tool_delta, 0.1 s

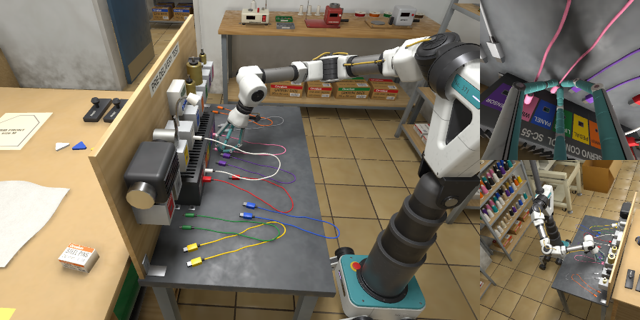R -63 727 934, -39 92 4, -11 0 -99, 8, tips 0 -11 200, 7 5 199, -10 7 200. Base. Camera 740, 0 64 77, 100 -1 0

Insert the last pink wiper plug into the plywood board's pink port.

R500500501500500500497t500501500i497497501m500499500 B500500500
